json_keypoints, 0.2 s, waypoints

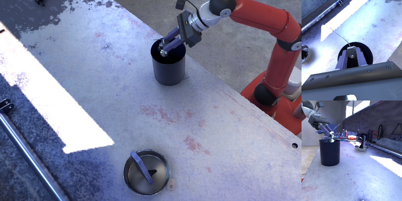R 419 -276 1061, 61 -47 -64, -61 -79 0, 27. Camera 851 208 1823, -28 -41 -87, -73 68 -9
{"arm": {"points": [346.7, -220.4, 1137.9, 433.8, -257.7, 1060.5, 405.2, -294.9, 1060.5]}}

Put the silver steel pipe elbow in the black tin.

{"arm": {"points": [345.6, -220.2, 1117.4, 424.5, -268.0, 1040.0, 412.2, -284.0, 1039.9]}}
